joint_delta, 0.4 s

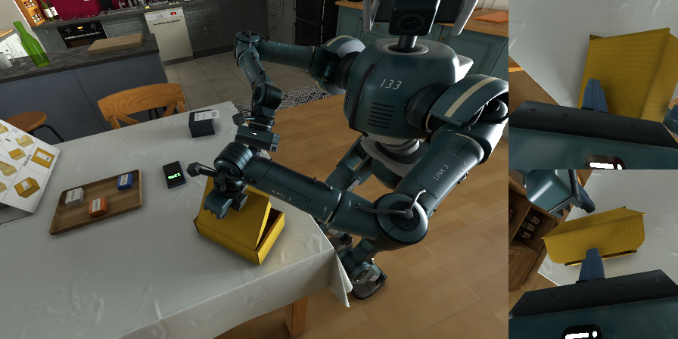R joints 107 33 -104 116 69 -56 58, 481 -21 936, 50 35 -79, 57 -82 0, 0. L joints 77 19 -66 73 75 -85 -6, 587 44 895, 19 -28 -94, -83 -56 0, 0. Torso joints 301. Base. Camera 637 470 1392, -25 -71 -66, -91 41 -9

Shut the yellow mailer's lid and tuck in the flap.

R493507496511486502508501 L485504495527490508521500 B500500500
